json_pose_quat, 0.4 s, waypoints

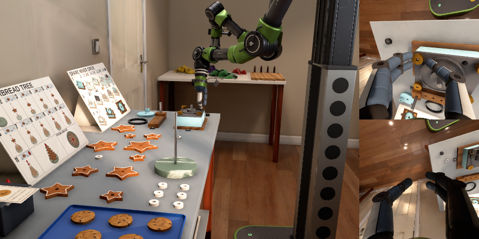R 346 -427 1163, 3 -4 -100, 29 96 -3, 27, tips 0 -23 145, 12 21 146, -12 21 146. L 418 -162 940, -6 -28 -96, 19 94 -29, 26, tips 0 22 145, 12 -21 146, -12 -21 146. Base. Camera 445 1555 1302, 4 -97 -25, -100 -5 1
{"right": {"position": [0.346, -0.427, 1.163], "rotation": [0.017, 0.146, 0.989, -0.017], "gripper": 0.027, "thumb": [0.000, -0.023, 0.145], "index": [0.012, 0.021, 0.146], "middle": [-0.012, 0.021, 0.146]}, "left": {"position": [0.418, -0.162, 0.940], "rotation": [0.015, -0.098, -0.984, 0.146], "gripper": 0.026, "thumb": [0.000, 0.022, 0.145], "index": [0.012, -0.021, 0.146], "middle": [-0.012, -0.021, 0.146]}, "base": [0.000, 0.000, 0.000]}

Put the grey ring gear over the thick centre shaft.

{"left": {"position": [0.419, -0.166, 0.957], "rotation": [0.018, -0.368, -0.929, 0.048], "gripper": 0.028, "thumb": [0.000, 0.023, 0.146], "index": [0.012, -0.022, 0.147]}}
